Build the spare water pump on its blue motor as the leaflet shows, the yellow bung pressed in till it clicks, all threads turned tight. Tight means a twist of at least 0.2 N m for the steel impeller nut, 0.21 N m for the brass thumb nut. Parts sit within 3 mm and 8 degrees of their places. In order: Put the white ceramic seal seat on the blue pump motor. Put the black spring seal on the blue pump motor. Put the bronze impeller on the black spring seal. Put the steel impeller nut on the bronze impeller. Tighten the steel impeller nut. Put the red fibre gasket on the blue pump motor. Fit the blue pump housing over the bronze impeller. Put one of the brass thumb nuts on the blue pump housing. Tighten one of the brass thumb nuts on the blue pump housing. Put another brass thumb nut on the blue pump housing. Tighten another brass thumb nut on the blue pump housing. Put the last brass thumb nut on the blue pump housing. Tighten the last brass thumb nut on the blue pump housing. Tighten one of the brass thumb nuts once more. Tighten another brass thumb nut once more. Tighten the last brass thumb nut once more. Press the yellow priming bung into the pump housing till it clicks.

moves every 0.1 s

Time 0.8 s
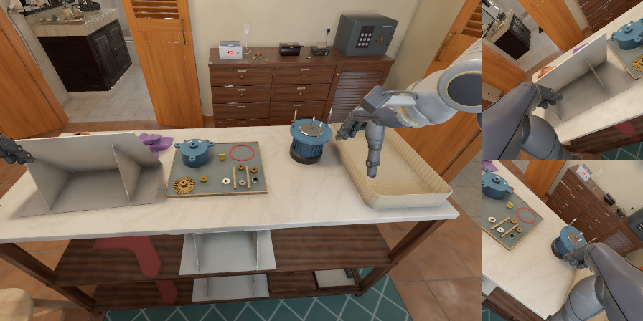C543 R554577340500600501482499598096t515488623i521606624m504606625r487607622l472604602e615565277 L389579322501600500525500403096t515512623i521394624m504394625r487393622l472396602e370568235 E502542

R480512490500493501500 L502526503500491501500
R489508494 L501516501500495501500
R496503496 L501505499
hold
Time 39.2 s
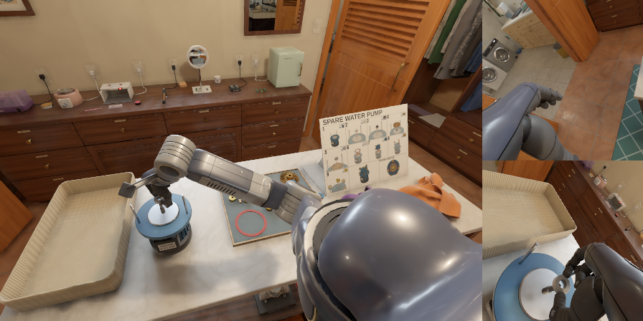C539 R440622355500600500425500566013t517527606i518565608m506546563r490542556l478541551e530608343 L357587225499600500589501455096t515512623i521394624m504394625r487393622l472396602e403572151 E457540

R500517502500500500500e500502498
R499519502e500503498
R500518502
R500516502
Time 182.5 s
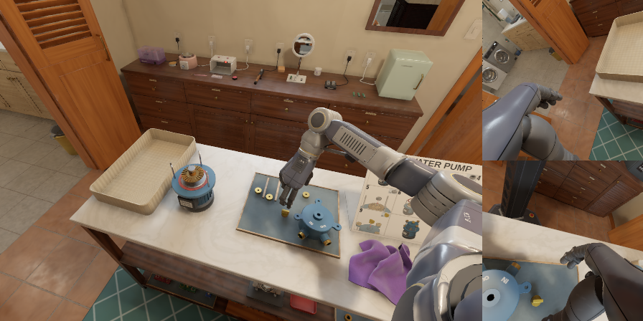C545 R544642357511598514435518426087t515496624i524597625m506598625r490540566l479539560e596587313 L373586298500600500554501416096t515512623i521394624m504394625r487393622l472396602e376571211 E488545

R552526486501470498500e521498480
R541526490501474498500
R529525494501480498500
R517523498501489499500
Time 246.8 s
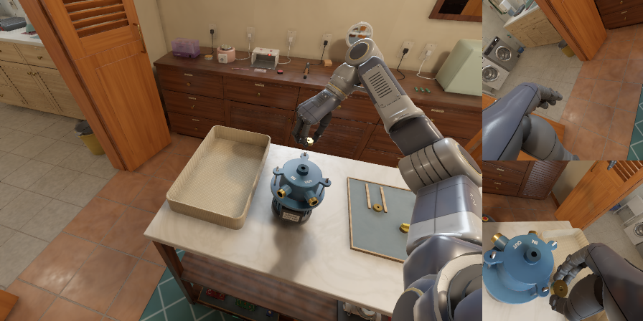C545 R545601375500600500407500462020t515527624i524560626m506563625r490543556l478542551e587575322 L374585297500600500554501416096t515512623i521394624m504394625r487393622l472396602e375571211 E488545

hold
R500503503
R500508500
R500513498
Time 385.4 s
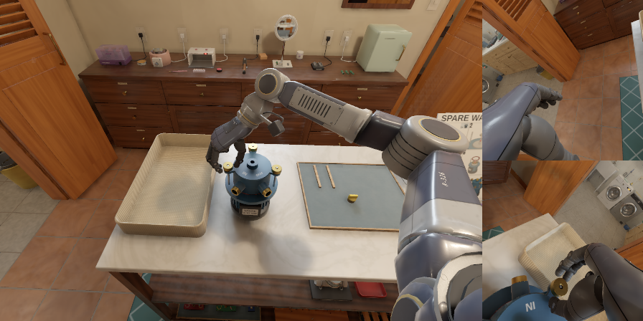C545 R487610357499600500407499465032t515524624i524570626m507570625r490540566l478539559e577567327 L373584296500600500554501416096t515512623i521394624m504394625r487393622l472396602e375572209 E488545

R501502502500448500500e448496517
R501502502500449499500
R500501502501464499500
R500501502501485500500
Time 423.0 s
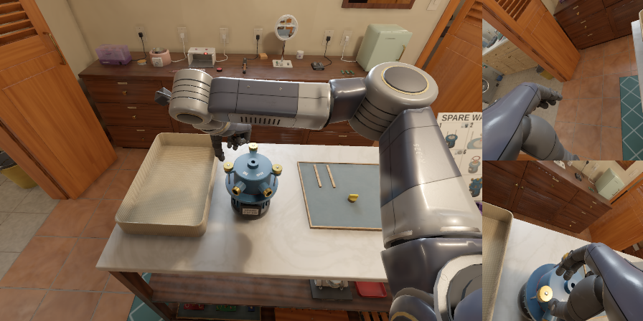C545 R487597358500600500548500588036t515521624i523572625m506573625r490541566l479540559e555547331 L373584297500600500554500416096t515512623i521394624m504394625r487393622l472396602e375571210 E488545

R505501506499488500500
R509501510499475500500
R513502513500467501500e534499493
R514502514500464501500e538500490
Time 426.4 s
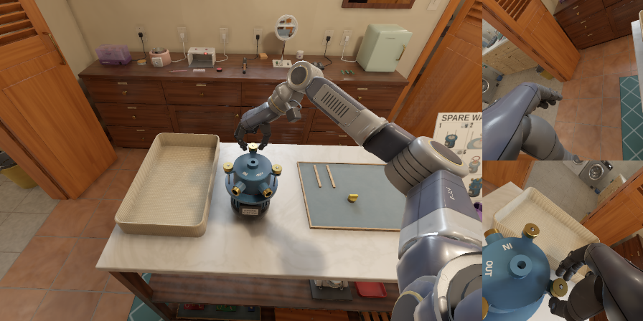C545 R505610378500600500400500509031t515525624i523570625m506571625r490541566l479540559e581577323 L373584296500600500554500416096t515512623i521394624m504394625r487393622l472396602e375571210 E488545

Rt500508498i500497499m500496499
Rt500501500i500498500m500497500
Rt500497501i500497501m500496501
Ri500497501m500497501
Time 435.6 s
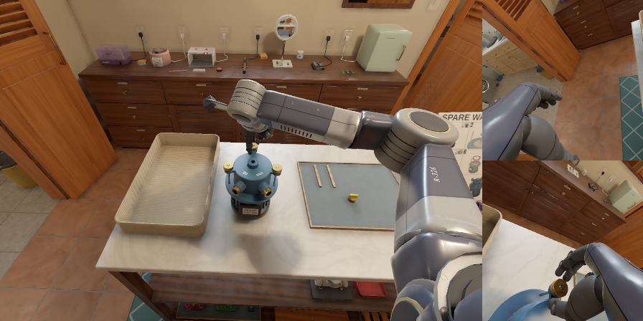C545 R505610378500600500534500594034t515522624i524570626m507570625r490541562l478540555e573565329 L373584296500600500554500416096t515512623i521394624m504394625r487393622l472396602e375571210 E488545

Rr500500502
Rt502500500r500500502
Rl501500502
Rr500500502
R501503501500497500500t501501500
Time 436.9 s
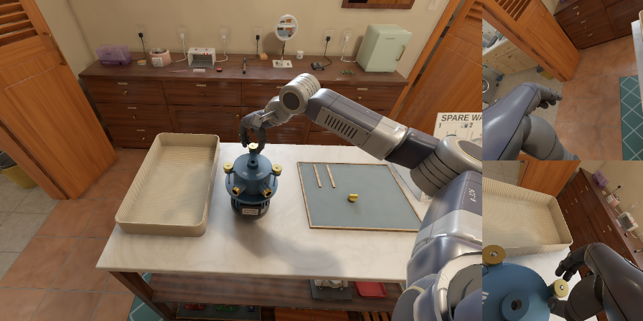C545 R505610378500600499426500567032t516523624i524570626m507570625r490541566l478540559e590573320 L373584297500600500554501416096t515512623i521394624m504394625r487393622l472396602e375571210 E488545

R502503503500473501500e497501502
R502503503500490501500
Rt500501500
Rt501507499i500496500m500497500
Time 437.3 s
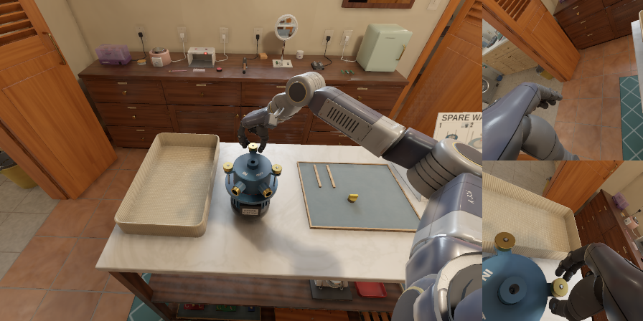C545 R505610378500600499416500554032t514523625i524570626m507570625r490541566l478540559e589574319 L373584296500600500554500416096t515512623i521394624m504394625r487393622l472396602e375571209 E488545

Rt501508499i500494500m500495500
Rt501507500i500494500
Rt501500500i500494500m500495500
Ri500494500m499500500
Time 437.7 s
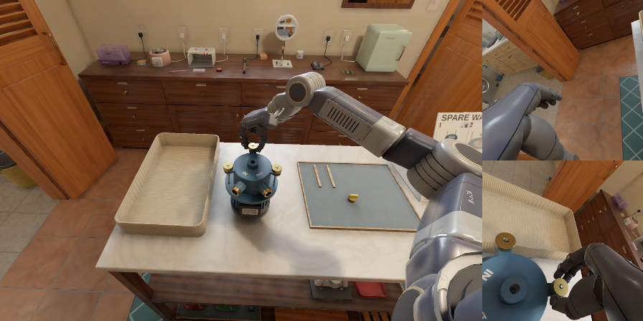C545 R505610378499600500416500554023t515527625i524563626m507565626r490541566l478540559e589575319 L373584296500600500554501416096t515512623i521394624m504394625r487393622l472396602e375571210 E488545

Rt501507498i499497499m500498499
Rt502522494i498493497m500493497r500500497l501500499
Rt503528490i498490495m500489495l501500497
Rt502523493i498491497m499491497r500500497
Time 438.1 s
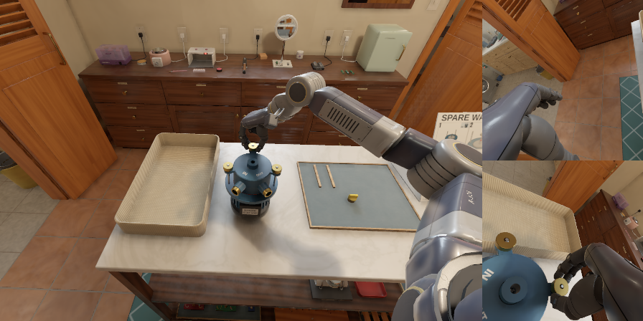C545 R505610378500600499416500554019t515530624i524563625m507565625r490541564l479540557e589575320 L373584296500600500554501416096t515512623i521394624m504394625r487393622l472396602e375571210 E488545

Rt502524491i498489496m499489495r500500497l500500498
R500501503500502500500t502525491i498488496r500500497l500500498
R500501503500515500500t503528489i498487496m500487495r500500497l500500498
R501501503500532500500t504531487i498486495m499486494r500500497l501501498
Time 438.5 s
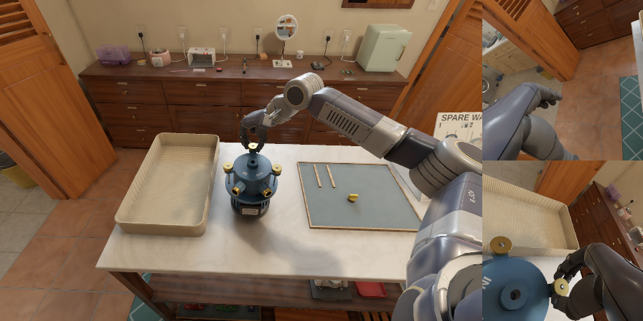C545 R505610378500600499425500567019t513530624i524561625m507565625r490540560l479540554e589574319 L373584297500600500554500416096t515512623i521394624m504394625r487393622l472396602e375571210 E488545

R501501503500540500500t505534485i497485494m499485493l501501498
R501501503500540500500t507533486m499484493r500501497l500501498
R501501504501526500500t509533486l500500498
R502501504501510500500t514532487i497486495m499483493l500501498
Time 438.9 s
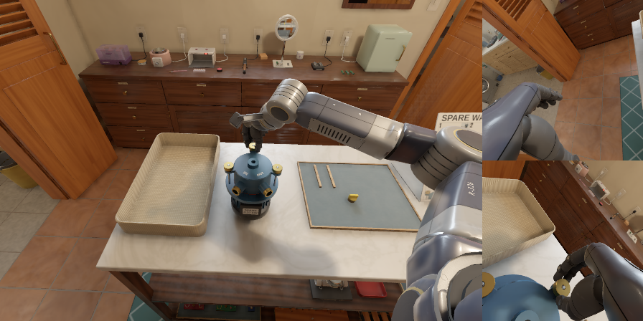C545 R505610378500600500462500593016t505531623i524559624m506565625r490541557l479541552e589569321 L373584297500600500554500416096t515512623i521394624m504394625r487393622l472396602e375571210 E488545

R503501504500503500500
Rt518533486i497488495r500501499l500501499
hold
R503501504500502500500
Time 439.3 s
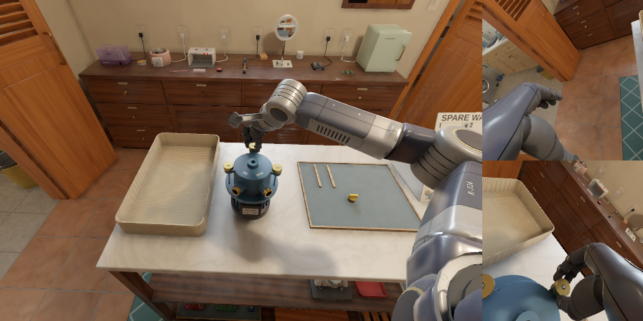C545 R505610378499600500463500593016t506532623i524560624m505564625r490542556l478542551e588568321 L373584297500600500554501416096t515512623i521394624m504394625r487393622l472396602e375571210 E488545

R503501504499515500500t519533486i497487495r499501499e490485507
R503501504499528499500
R503501504500523499500t522532486m501483492
Rt525532486i496487495
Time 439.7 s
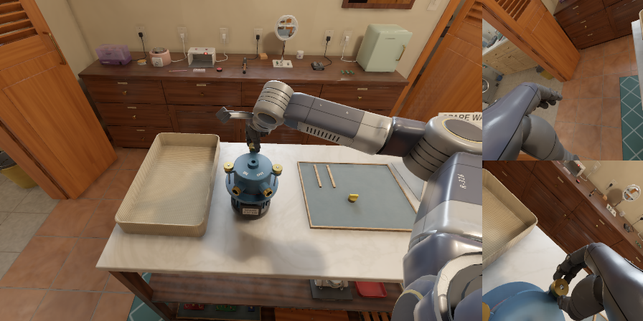C545 R506610378500600500489500599015t505532623i525561625m507563624r490543556l478542551e584565324 L373584297500600500554500416096t515512623i521394624m504394625r487393622l472396602e375571210 E488545

hold
Rt524533485i496484494
hold
hold
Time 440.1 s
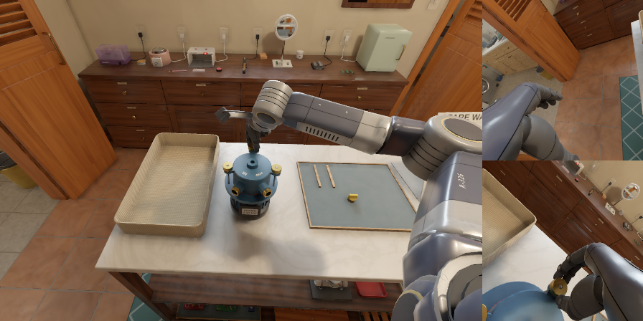C545 R505610378500600500489500599016t506532623i524562625m508563624r490543556l478542551e583565324 L373584296500600500554500416096t515512623i521394624m504394625r487393622l472396602e375571209 E488545

R500501501500515501500
R500501501500526501500
R498501501500519500500i497481492m498487494
R494501501500507501500t522535484i497477491m499491497
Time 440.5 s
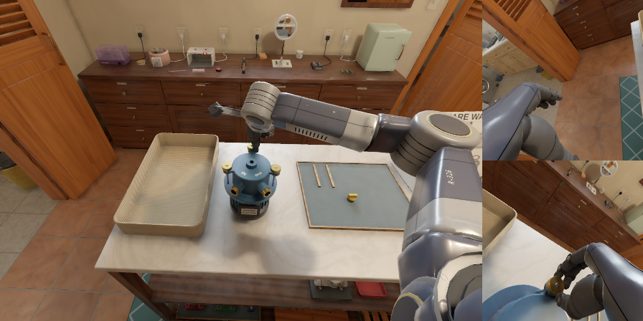C545 R506610378501600500514500599009t509535623i525562626m506554621r490543556l478542551e578565326 L372583296499600500554501416096t515512623i521394624m504394625r487393622l472396602e374571209 E488545

R494501501500502501500
Ri494475490m500497500
R499502503500500500500i493472488m500501502 B500500500
Rt520531485m500498499
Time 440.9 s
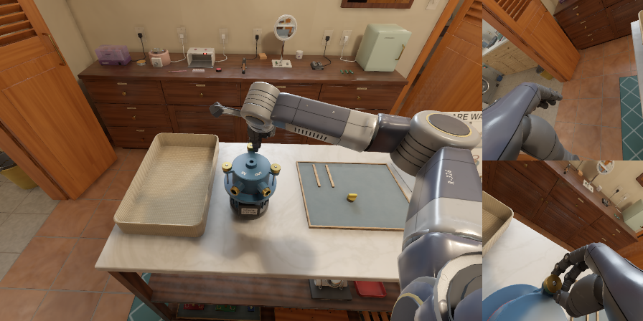C545 R507610378501600500516499599005t513536623i526563626m506550621r490543556l478542551e578565326 L372584297500600500554501416096t515512623i521394624m504394625r487393622l472396602e374571210 E488545

hold
Ri496475489m500497498
R495502502i499481492
Rt511528485i501484493
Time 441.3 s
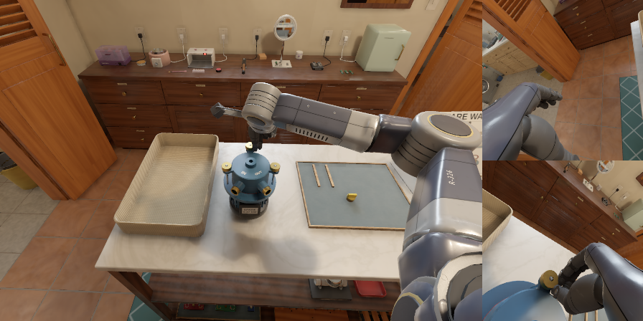C545 R508610378501600500516500599000t520541622i519552623m506546618r490543556l478542551e578565327 L372583297499600500554501416096t515512623i521394624m504394625r487393622l472396602e374571211 E488545

R493501505500499501500t500528486i501489496m500499500
hold
Rt500524488i499490496
Rt500508495i501498498m500507503r500499502l501499502
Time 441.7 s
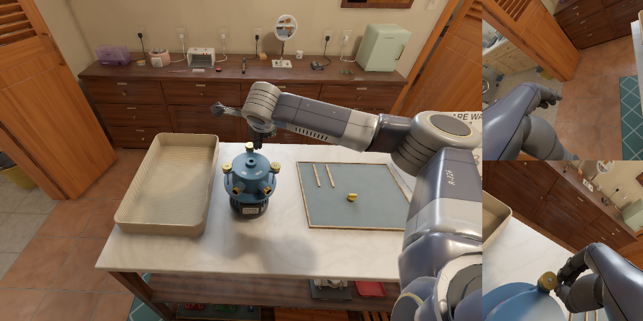C545 R508610378502600500516500599000t517545621i521554624m506546619r490543556l478542551e578565326 L372584297500600500554500416096t515512623i521394624m504394625r487393622l472396602e374571210 E488545

Rt499487501i502512501m501519506r500498506l501498505
Rt498475503i503520502m501524506r500498509l501497506
Rt499475503i503520502m500519504l500499506
Rt500481502r500500504
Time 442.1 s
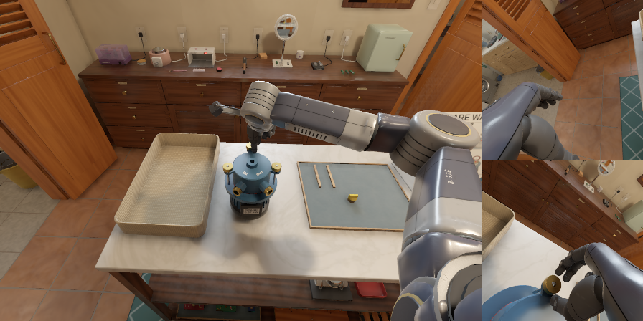C545 R507610378501600500515500599033t514524623i524574626m506571625r490540565l479539558e579564326 L373584296500600500554500416096t515512623i521394624m504394625r487393622l472396602e375571209 E488545

Rt501486501i500502500r500500502l500500502
Rt501492501i499499500m500501500
R502502501i499498500
R497496501499499501500t500499501
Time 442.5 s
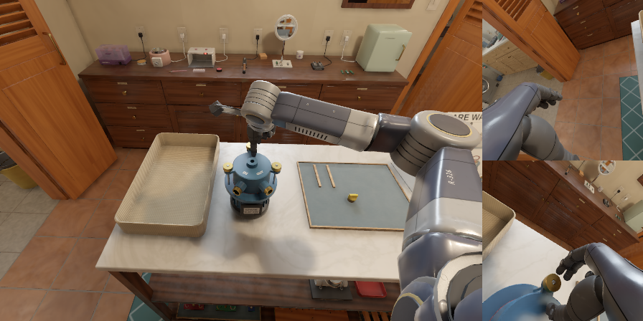C545 R507609378500600500515500599044t515514624i524573625m506572625r490540566l478539559e579565326 L373584296500600500554501416096t515512623i521394624m504394625r487393622l472396602e375571210 E488545

R494488502t500502500i500498500
R496479502500500500500t500506500
R499475501t500506500
R501477501t500505500e493481502
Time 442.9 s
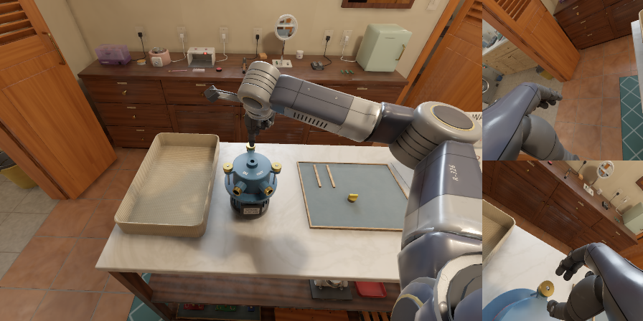C545 R505600378500600500515500599038t515520625i524572625m506572625r490540566l478539559e577561327 L373584296500600500554500416096t515512623i521394624m504394625r487393622l472396602e375571210 E488545

R502484502e495483501
R501493502
R501500502
hold
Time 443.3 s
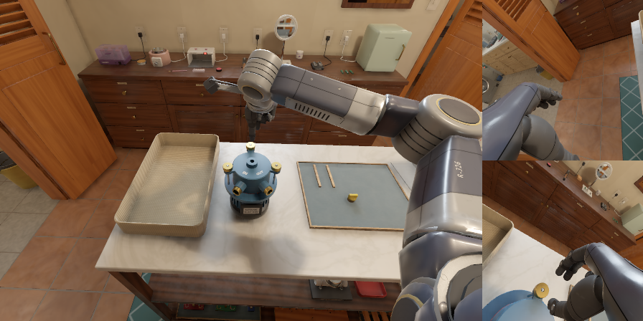C545 R505596378500600500515500599036t515521625i524572625m506572625r490540566l478539559e577558327 L373584296500600500554500416096t515512623i521394624m504394625r487393622l472396602e375571210 E488545

hold
R505502496500487500500
R509502490500474500500
R512502487500467501500e531504483
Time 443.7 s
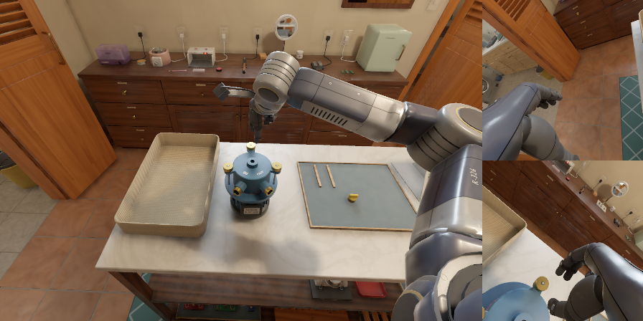C545 R507596375500600500489500599036t515521625i524572625m506572625r490540566l479539559e584560324 L373584296500600500554500416096t515512623i521394624m504394625r487393622l472396602e375571210 E488545

R513502485499464501500
R513501485499463500500
R512502485500463500500
R513502483500462500500
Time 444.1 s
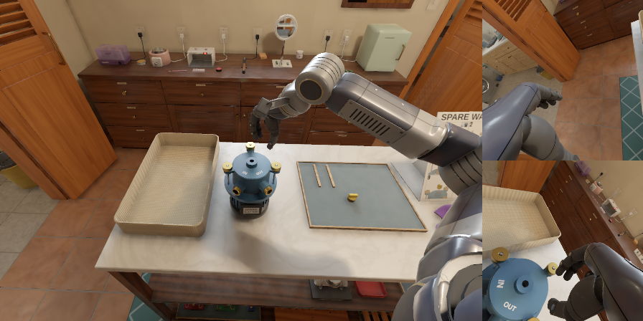C545 R512596367500600500438500578036t515521625i524572625m506572625r490540566l479539559e596567315 L373583296500600500554500416096t515512623i521394624m504394625r487393622l472396602e375571210 E488545

R515503481500462500500e515513485
R516504483500462500500e510511489
R514505485499462500500e501510497
R511506488499462500500e494509504
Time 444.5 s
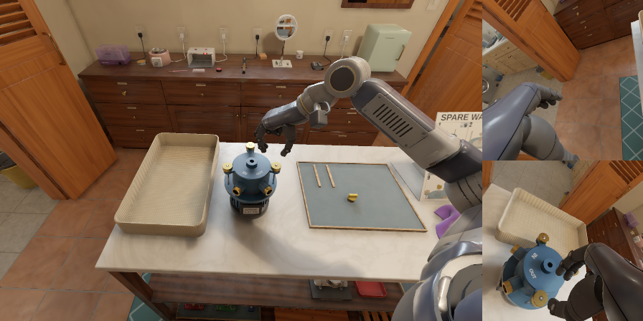C545 R518597359500600500405500532036t515521625i524572625m506572625r490540566l479539559e601576310 L373584297500600500554501416096t515512623i521394624m504394625r487393622l472396602e375571210 E488545

R508508492500464500500e491505508
R506511495500474500500e493504506
R505513496499486500500e497503502
R503509498499494500500e499499501
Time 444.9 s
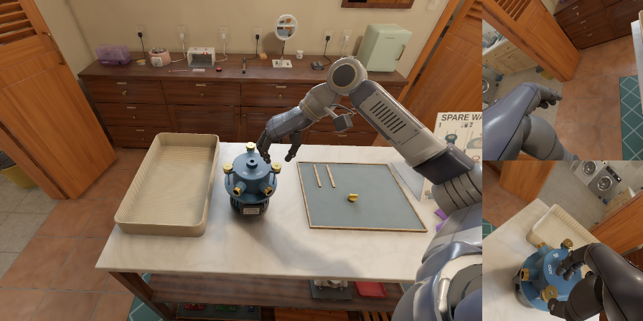C545 R520601356500600500400500499036t515521625i524572625m506572625r490540566l479539559e599580310 L373584296500600500554500416096t515512623i521394624m504394625r487393622l472396602e375571210 E488545

hold
R501502502
hold
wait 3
R501501503
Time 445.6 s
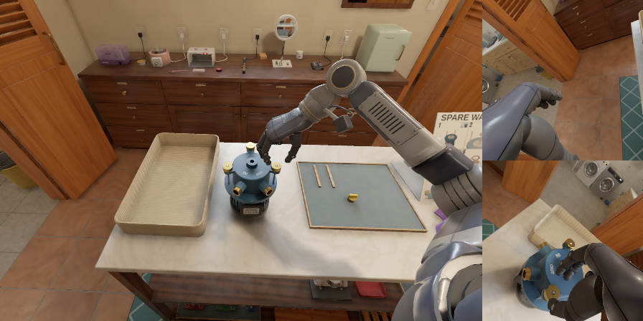C545 R520601356500600500400500499036t515521625i524572625m506572625r490540566l479539559e598580311 L373584296500600500554500416096t515512623i521394624m504394625r487393622l472396602e375571210 E488545

hold
hold
R501502502
hold
R501507503
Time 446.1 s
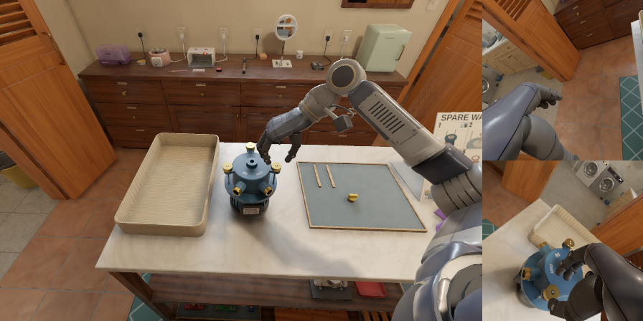C545 R520602356500600500400500499036t515521625i524572625m506572625r490540566l479539559e598580311 L373584296500600500554500416096t515512623i521394624m504394625r487393622l472396602e375571210 E488545

R501515505
R501518505
R501516505
R501512504
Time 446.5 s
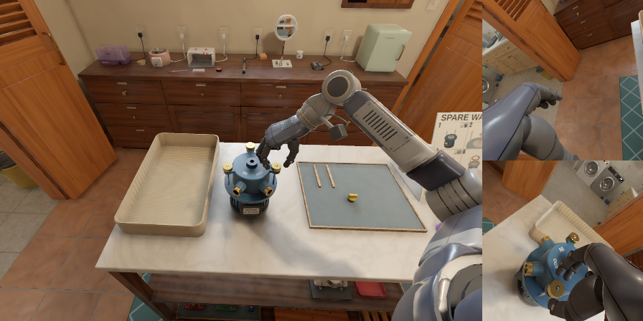C545 R520608357500600500400500499036t515521625i524572625m506572625r490540566l479539559e598583310 L373584296500600500554500416096t515512623i521394624m504394625r487393622l472396602e375571210 E488545

R501510502
R501508502
hold
hold
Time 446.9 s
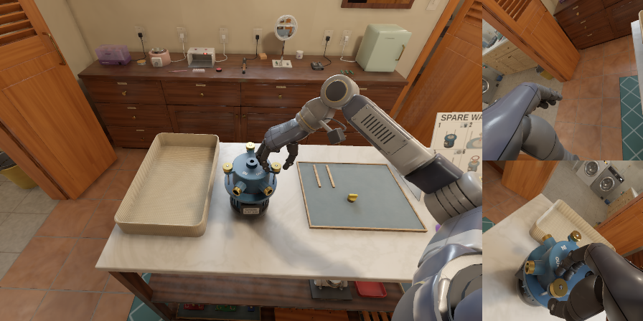C545 R520610357499600500400499499036t515521625i524571625m506572625r490540566l479539559e597585310 L373584297500600500554500416096t515512623i521394624m504394625r487393622l472396602e375571210 E488545

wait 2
Rt500508498i500497499m500497499r500500499
Rt501515496i499493498m500493498r500500497l501500498
R502503502t501522494i499489498m500490497
Rt502521493i499489498m500490497r500500497l501501497
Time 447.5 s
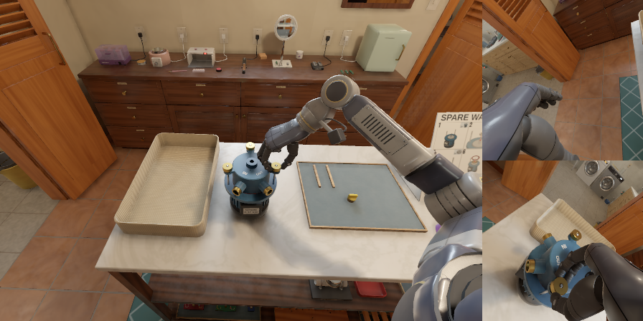C545 R521610357500600500400500499021t516531623i523566624m506566623r490540563l479539557e597585310 L373584297500600500554500416096t515512623i521394624m504394625r487393622l472396602e375571210 E488545

Rt502521494i499489498m500492498r500500497
Rt502521493i499488497m500491497l500500498
Rt502522492r500500497l500500498
R500502502500503500500t502523492i498488497m500491497l500500498
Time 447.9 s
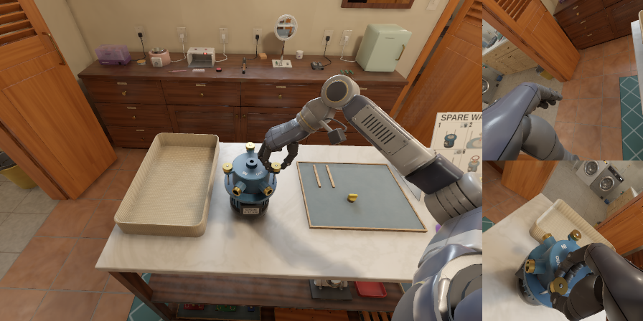C545 R521610357500600500400500499019t516531623i524565625m506565624r490540560l479540554e597585310 L373584296500600500554500416096t515512623i521394624m504394625r487393622l472396602e375571210 E488545

R500502502500522499500r500501497l500501498e512495490
R500503502500542499500
R500503502500549500500r500501498l500501498
R500503502500547501500e505504492
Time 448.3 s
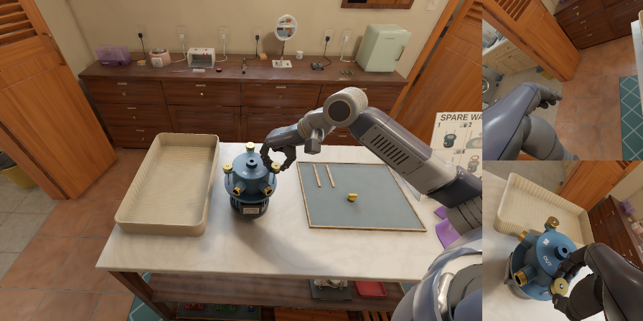C545 R520610358500600500416501555019t512531623i524564625m507565624r490541557l478541552e603585304 L373584297500600500554501416096t515512623i521394624m504394625r487393622l472396602e375571210 E488545

R501502503501532501500t507524492r500501498e498509498
R501502504501514500500
Rt509524491r500501499l500501499
R501502503500500500500
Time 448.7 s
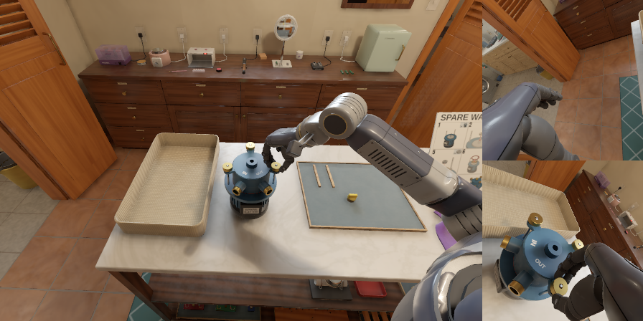C545 R521610358500600501430500571019t513530624i524564625m507564624r490542556l478542551e603588303 L373584297500600500554500416096t515512623i521394624m504394625r487393622l472396602e375571210 E488545

hold
Rt507521493i498491497m499493498r500501500
Rt502509498i499496499m500497499
Rt499499500i500501500m500501500r500499500
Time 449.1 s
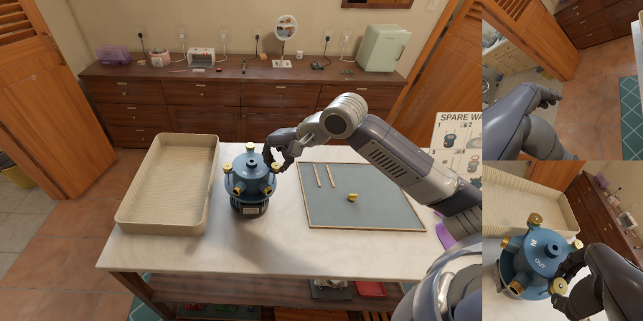C545 R521610358500600501429499571020t514529624i524565625m507564624r490543556l478542551e603588302 L373584297500600500554501416096t515512623i521394624m504394625r487393622l472396602e375571210 E488545

Rt499498500i500502500m500502500r500499500
R500503502t500498500i500503500m500503500
R501503502499500500500t500498500i500503500m500504500
Ri500503500m500502500
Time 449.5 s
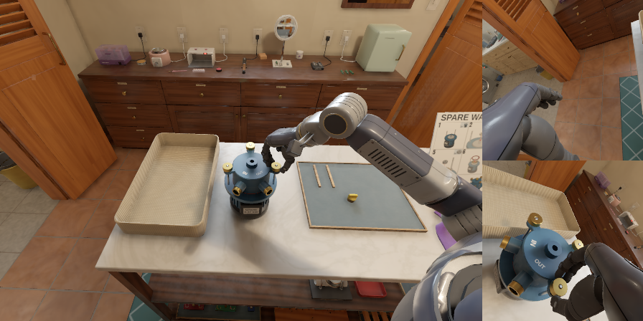C545 R521610358500600500429500571026t513526624i523567625m507568624r490542556l478542551e603588302 L373584297500600500554500416096t515512623i521394624m504394625r487393622l472396602e375571210 E488545

Ri500503501
Ri500503501
Ri501504501
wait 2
R500503501500482500500
R500503501500467500500t502503500i500498500m500498501r500498510l501497509
